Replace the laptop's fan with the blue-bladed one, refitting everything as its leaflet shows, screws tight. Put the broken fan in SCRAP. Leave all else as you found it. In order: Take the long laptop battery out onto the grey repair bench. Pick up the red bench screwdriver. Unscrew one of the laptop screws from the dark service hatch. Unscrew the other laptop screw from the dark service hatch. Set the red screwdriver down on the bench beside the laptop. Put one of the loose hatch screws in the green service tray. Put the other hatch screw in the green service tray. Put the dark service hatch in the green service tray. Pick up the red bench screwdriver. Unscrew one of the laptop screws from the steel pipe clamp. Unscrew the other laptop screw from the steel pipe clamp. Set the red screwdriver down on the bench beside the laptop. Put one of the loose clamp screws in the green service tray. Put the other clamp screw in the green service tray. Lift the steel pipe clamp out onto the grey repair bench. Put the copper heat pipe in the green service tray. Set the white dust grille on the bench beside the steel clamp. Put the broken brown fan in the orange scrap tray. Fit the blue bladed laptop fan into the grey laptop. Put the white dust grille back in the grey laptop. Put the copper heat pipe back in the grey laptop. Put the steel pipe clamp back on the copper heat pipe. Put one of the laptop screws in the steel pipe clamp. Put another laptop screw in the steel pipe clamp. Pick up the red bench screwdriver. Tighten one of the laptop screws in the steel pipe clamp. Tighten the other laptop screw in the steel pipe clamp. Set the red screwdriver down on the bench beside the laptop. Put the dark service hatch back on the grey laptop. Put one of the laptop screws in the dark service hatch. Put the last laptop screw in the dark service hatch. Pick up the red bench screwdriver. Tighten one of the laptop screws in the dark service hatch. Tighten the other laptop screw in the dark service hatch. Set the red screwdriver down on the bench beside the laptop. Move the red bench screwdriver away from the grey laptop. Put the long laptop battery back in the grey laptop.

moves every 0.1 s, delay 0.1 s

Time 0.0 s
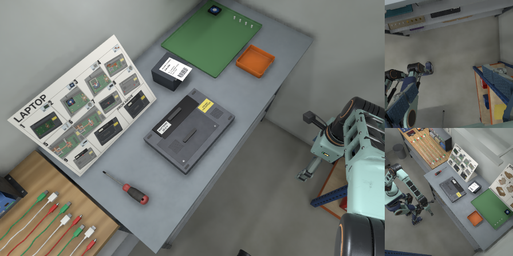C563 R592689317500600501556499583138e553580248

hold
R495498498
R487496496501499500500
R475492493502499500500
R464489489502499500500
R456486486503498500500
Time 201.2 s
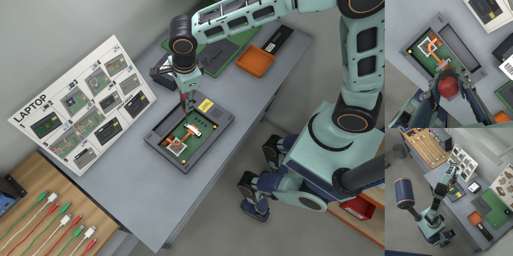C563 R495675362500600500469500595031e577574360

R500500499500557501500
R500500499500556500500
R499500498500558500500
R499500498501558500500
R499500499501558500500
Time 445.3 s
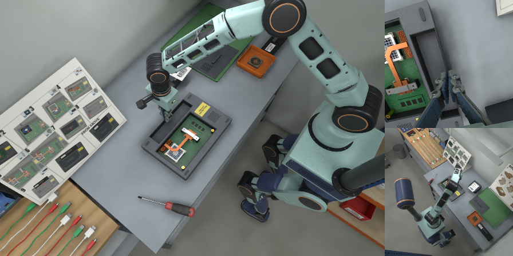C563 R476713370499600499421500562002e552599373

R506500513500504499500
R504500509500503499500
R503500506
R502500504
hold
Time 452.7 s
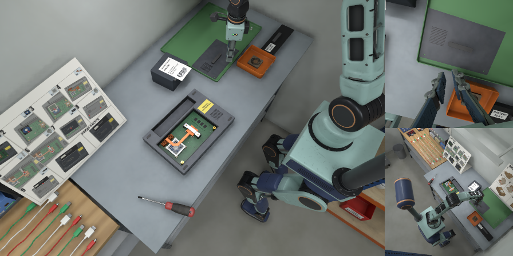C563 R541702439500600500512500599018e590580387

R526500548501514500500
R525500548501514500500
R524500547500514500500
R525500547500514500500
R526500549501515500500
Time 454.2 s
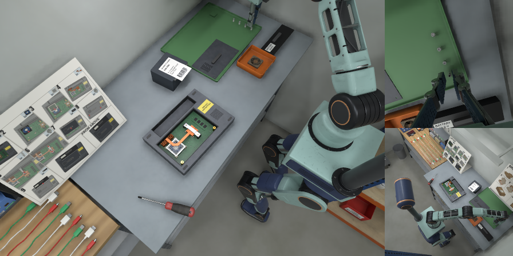C563 R573710498500600500567500574018e596611418

hold
R500505500
R501509500
R501511499
R501508499
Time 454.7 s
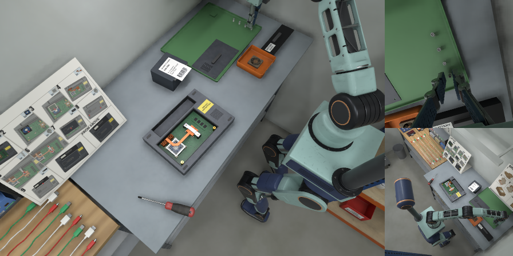C563 R573712498500600500567500574018e596611419

R500504500
hold
R500500500
R500500500500500500482
hold
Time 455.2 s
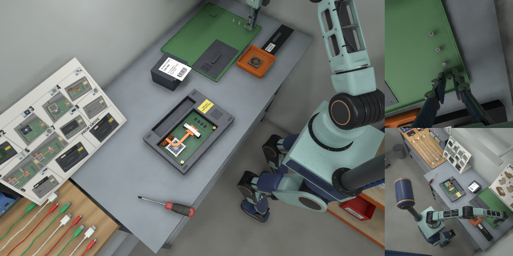C563 R573714498500600500567500574018e596612419

hold
hold
hold
hold
hold
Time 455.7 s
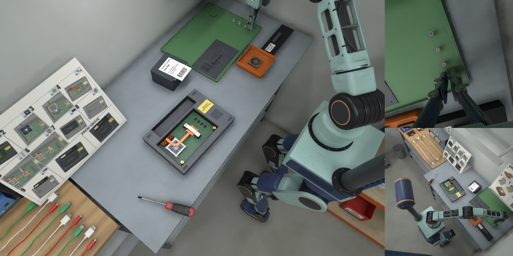C563 R573714498500600500567500574008e596612419

R500498500
R500496500
R500496500
hold
hold
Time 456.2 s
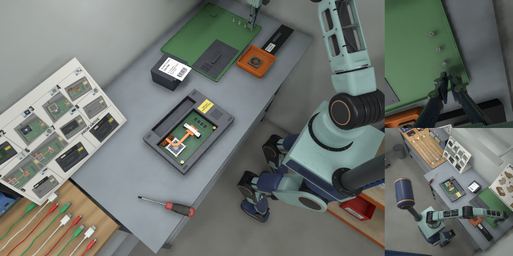C563 R573713498500600500567500574007e596611419

hold
R500490500
R499480497
R492474486
R484477472e499471481
R478485462
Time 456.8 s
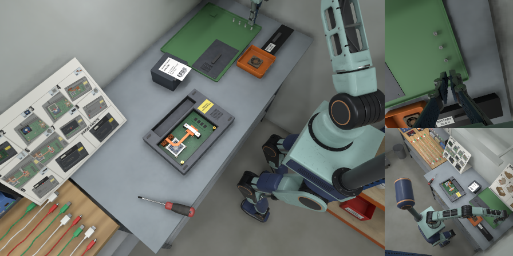C563 R572706495500600501567500574007e596606416

R475493457
R473498455
R473500454
R474500454
R474500455
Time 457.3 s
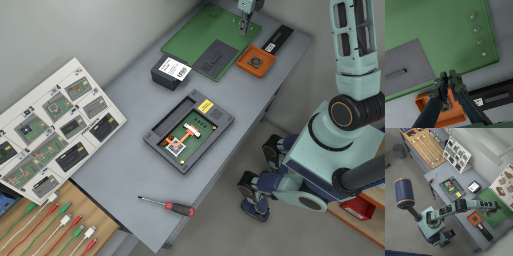C563 R558702472500600501567499574007e592591402

R473500455
R473500454
R474500455
R474500454
R473500454
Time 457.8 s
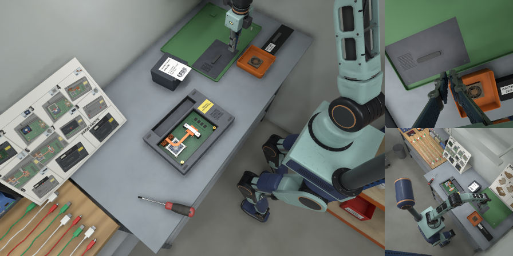C563 R543702448500600501567499574007e587582389

R473499455
R474500455
R474500455
R473500455
R474500455
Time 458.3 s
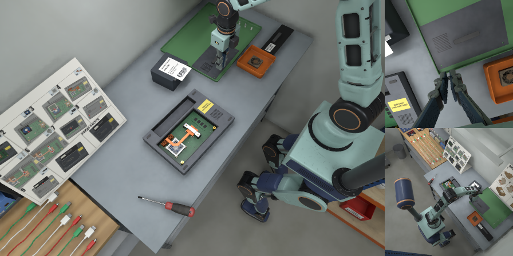C563 R529702423500600501567500574007e582578377

R474500454
R473500454
R473500455
R473500455
R473500454
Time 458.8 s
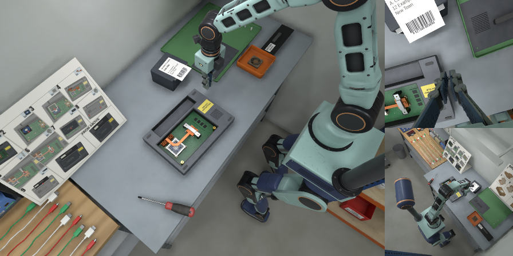C563 R514702398500600500567500574007e576577368

R473500454
R474501455
R474501455
R475503458
R477506462
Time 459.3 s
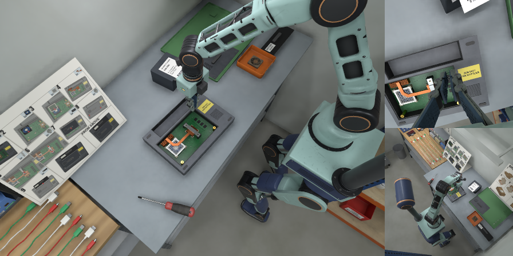C563 R500702373500600500567500574007e568579359

R486511475
R494514489
R499509498
hold
hold
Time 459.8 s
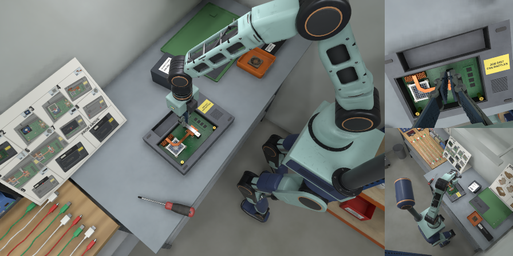C563 R493707361500600500567500574007e562583355

hold
hold
R500501501
R501503502
R501505502
R501505501
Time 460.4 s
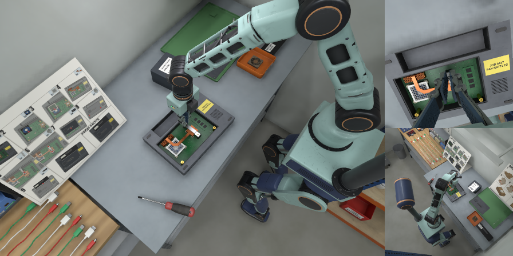C563 R493708362500600500567500574007e562583356

R500504500
R500504500
R500504500
R500505500
R500505500
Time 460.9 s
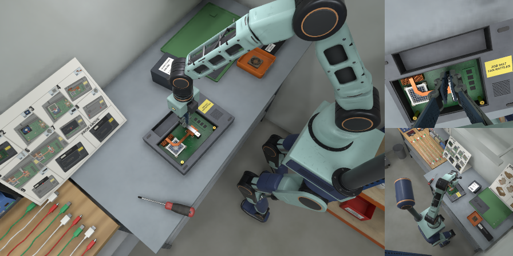C563 R493710362500600500567500574007e561584356

R500505500
R500504500
R500500500
hold
hold
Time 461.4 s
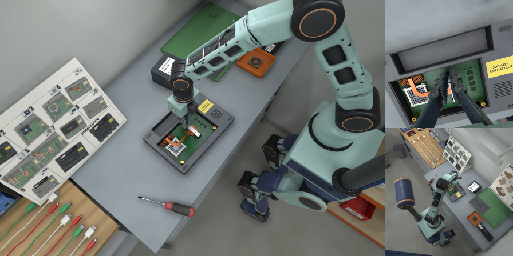C563 R493712362500600500567500574007e560585356

hold
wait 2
R500500500500500500514
R499500500500500500510
hold
hold
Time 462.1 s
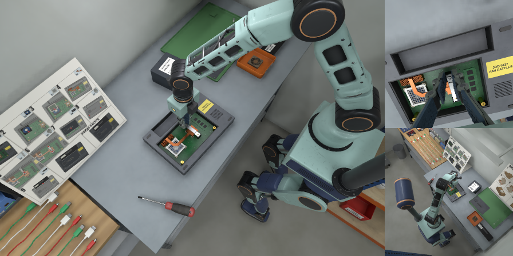C563 R493711362500600500567500574018e560585356

R500498500
R501489500
R503480504
R510478518
R517482533
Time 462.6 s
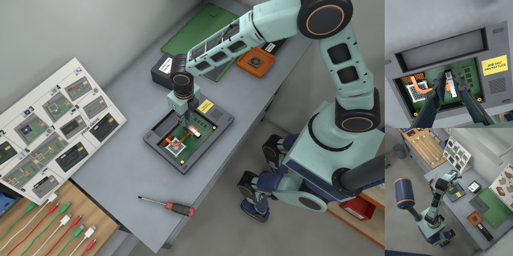C563 R494706363500600500567500574018e563583356

R522489543
R524496546
R525500547
R525500547
R525500547
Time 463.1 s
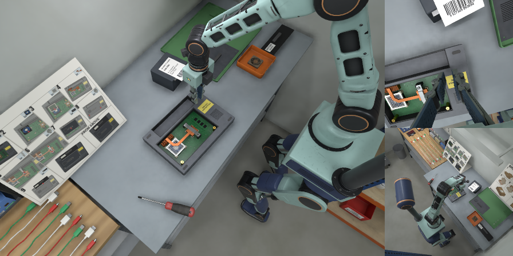C563 R507702387500600500567501574018e572578363

R525500547
R525500547
R525500546
R525500547
R525500547
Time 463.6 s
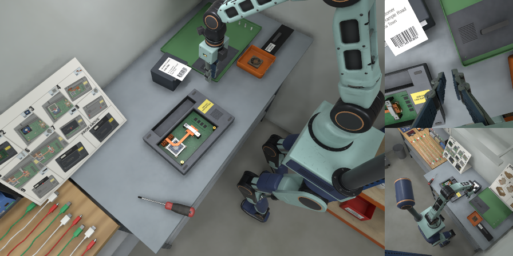C563 R520702413500600500567501574018e578578373

R525500547
R525500547
R526500547
R525500547
R525500547
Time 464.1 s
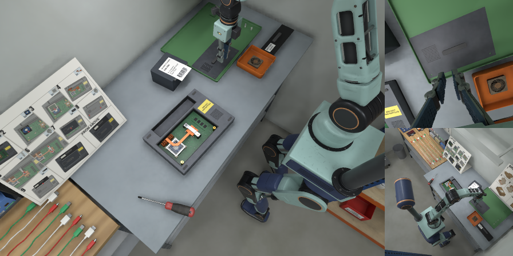C563 R534702438500600500567500574018e582581384

R525500547
R525500547
R525500547
R525500547
R524500547
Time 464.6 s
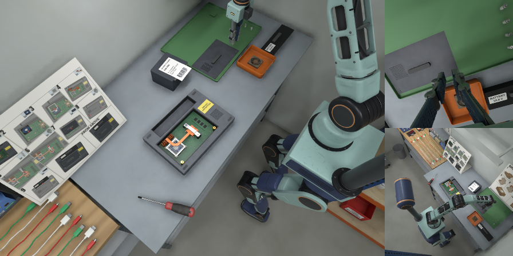C563 R548702464500600500567500574018e587588396

R525501547
R525501547
R525501548
R524503547
R522510541
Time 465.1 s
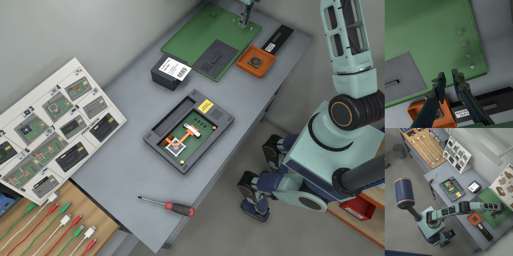C563 R562702489500600499567500575018e591601411

R518517533
R509520518
R502518506
R499509500
hold
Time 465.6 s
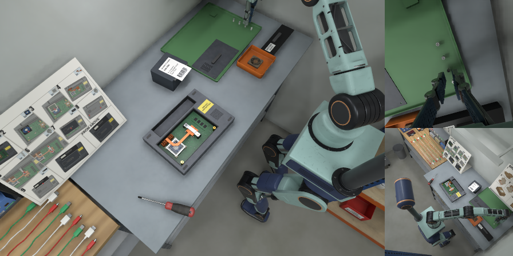C563 R568710501500600500567500575018e593616420

hold
R500504501
R500508502
R500509502
R500507501
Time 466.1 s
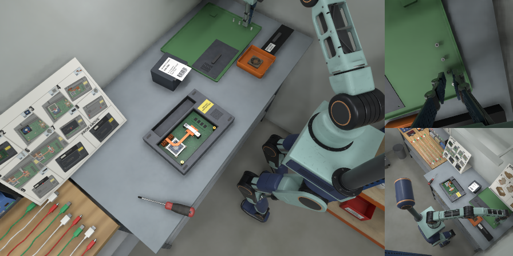C563 R568713501500600500567500575018e593617421

R500504500
hold
hold
R500500500500500500482
hold
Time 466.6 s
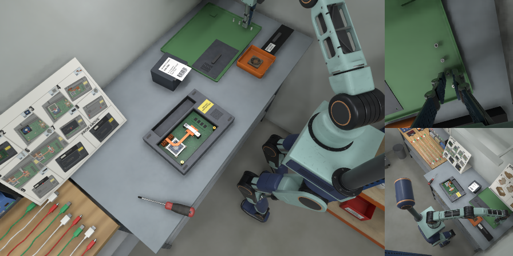C563 R568714501500600500567500574017e593618421

hold
hold
hold
hold
R500499500
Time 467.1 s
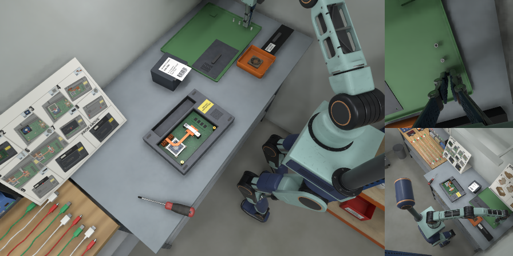C563 R568714501500600500567500575007e593618421

R500497500
R500496500
R500497500
hold
hold
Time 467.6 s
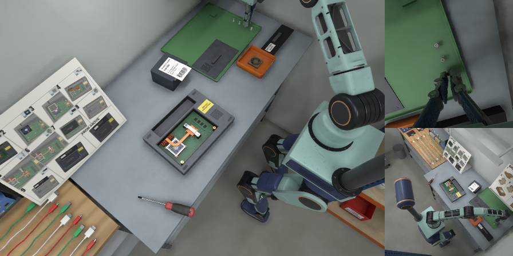C563 R568713501500600500567500575007e593618421

hold
R500489500
R499478497
R493474484
R487478468
R482485457
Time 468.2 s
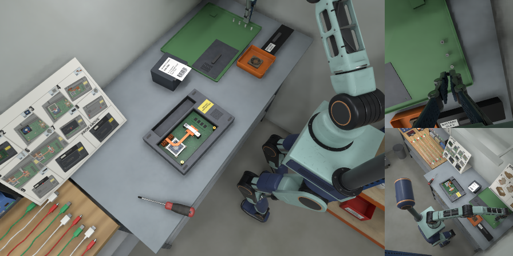C563 R566705497500600501567500575007e593611418

R480493451
R480499449
R480500450
R480500450
R479500449
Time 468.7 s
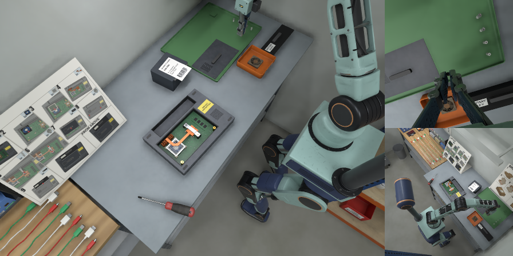C563 R555702470500600501567499574007e590592402

R480500450
R479500449
R479500450
R480500450
R480500450
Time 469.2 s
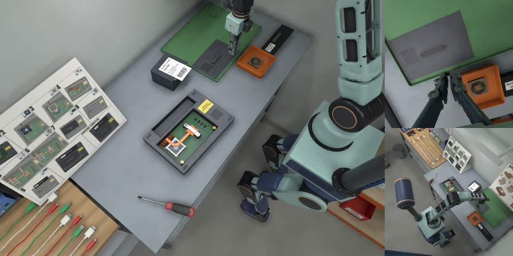C563 R544702443500600501567499574007e587581387

R479500449
R479500450
R480500450
R480499451
R480500450
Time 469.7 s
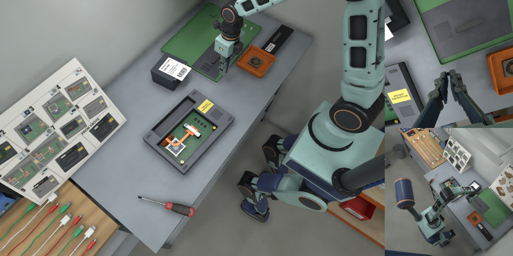C563 R532702415500600500567500574007e584575374

R480500450
R479500449
R480500450
R480501450
R480500451
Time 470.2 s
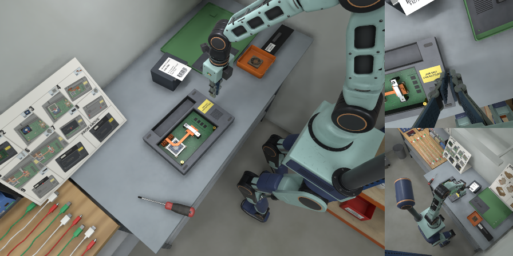C563 R521702388500600500567500574007e581573363

R479500450500500500500
R479500449e490502487
R480501451
R481503453
R482506457
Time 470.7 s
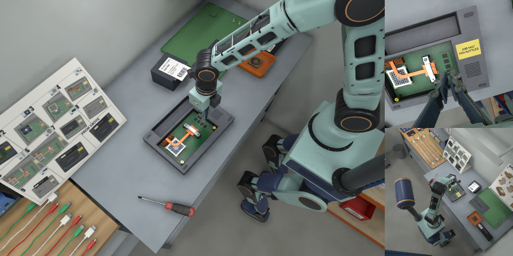C563 R510702361501600501567499574007e576574354

R488511472
R495514489
R499510498
hold
hold
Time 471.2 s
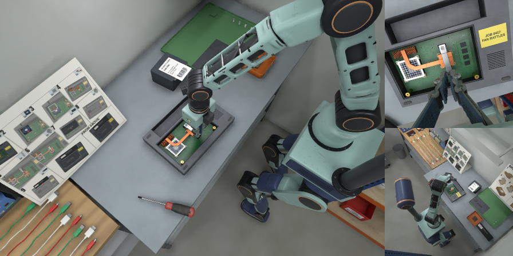C563 R505707350500600500567500574007e569577351

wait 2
R501501501
R502502501
R502502501
R502502501
R501503500
